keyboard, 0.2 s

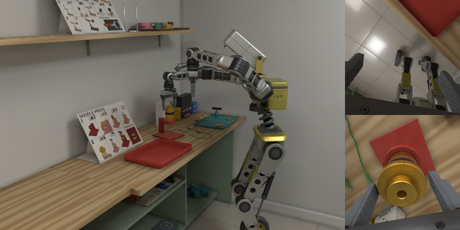R -28 554 2353, 1 100 0, -81 1 -59, 75. L 106 371 1933, 0 100 0, 4 0 100, 110. Base. Camera 757, 0 25 97, 100 1 0

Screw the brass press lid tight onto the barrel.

R> w1 q24
